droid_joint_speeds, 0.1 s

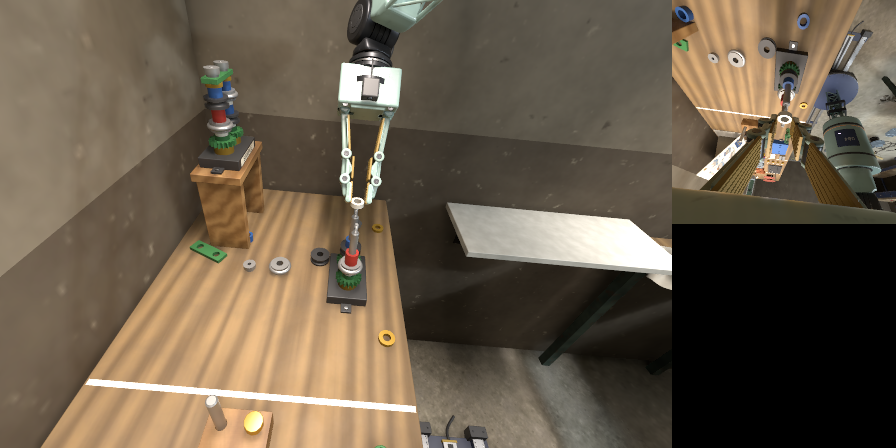R joints -4 45 81 20 88 26, 740 165 239, -55 30 -78, -48 -88 0, 27. Torso joints 143. Base. Camera 301 462 566, 68 -39 -62, -44 -89 8

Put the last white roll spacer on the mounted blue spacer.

[0.00, 0.07, 0.06, 0.00, -0.12, -0.04, 0.92, 0.000, 0.000, 0.000, 0.00]
